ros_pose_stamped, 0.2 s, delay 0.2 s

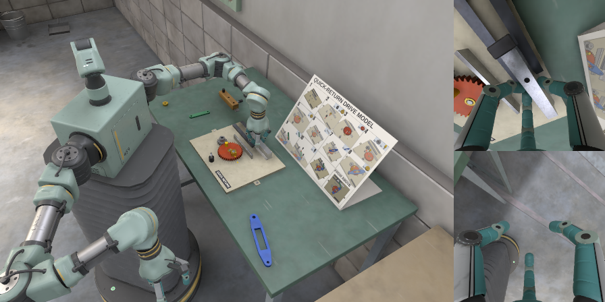R 421 -393 135, 30 -15 -94, -60 -79 -7, 75, tips 0 -46 147, 39 23 146, -39 22 146. L 464 353 29, 4 1 -100, 67 74 4, 17, tips 0 23 146, 8 -10 142, -9 -10 142. Base. Camera 706 -729 1057, -24 67 -70, 95 32 -1
right_pose: {position: {x: 0.4214, y: -0.3930, z: 0.1346}, orientation: {x: 0.932, y: -0.320, z: 0.168, w: 0.021}}
right_gripper: {position: 0.0749}
right_thumb: {thumb_x: 0.0000, thumb_y: -0.0458, thumb_z: 0.1469}
right_index: {index_x: 0.0394, index_y: 0.0226, index_z: 0.1464}
right_middle: {middle_x: -0.0390, middle_y: 0.0224, middle_z: 0.1464}
left_pose: {position: {x: 0.4641, y: 0.3529, z: 0.0289}, orientation: {x: 0.361, y: 0.932, z: 0.013, w: 0.016}}
left_gripper: {position: 0.0169}
left_thumb: {thumb_x: 0.0000, thumb_y: 0.0232, thumb_z: 0.1460}
left_index: {index_x: 0.0081, index_y: -0.0101, index_z: 0.1418}
left_middle: {middle_x: -0.0086, middle_y: -0.0100, middle_z: 0.1422}
base: {forward: 0.0000, left: 0.0000, turn_left: 0.000}

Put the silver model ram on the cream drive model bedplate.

right_pose: {position: {x: 0.4213, y: -0.3931, z: 0.1346}, orientation: {x: 0.932, y: -0.320, z: 0.168, w: 0.021}}
right_gripper: {position: 0.0753}
right_thumb: {thumb_x: 0.0000, thumb_y: -0.0458, thumb_z: 0.1470}
right_index: {index_x: 0.0398, index_y: 0.0227, index_z: 0.1465}
right_middle: {middle_x: -0.0392, middle_y: 0.0226, middle_z: 0.1464}
left_pose: {position: {x: 0.4429, y: 0.3713, z: 0.0311}, orientation: {x: 0.361, y: 0.932, z: 0.014, w: 0.016}}
left_gripper: {position: 0.0020}
left_thumb: {thumb_x: 0.0000, thumb_y: 0.0053, thumb_z: 0.1372}
left_index: {index_x: 0.0006, index_y: -0.0001, index_z: 0.1352}
left_middle: {middle_x: 0.0009, middle_y: 0.0008, middle_z: 0.1349}
base: {forward: 0.0000, left: -0.0001, turn_left: -0.001}
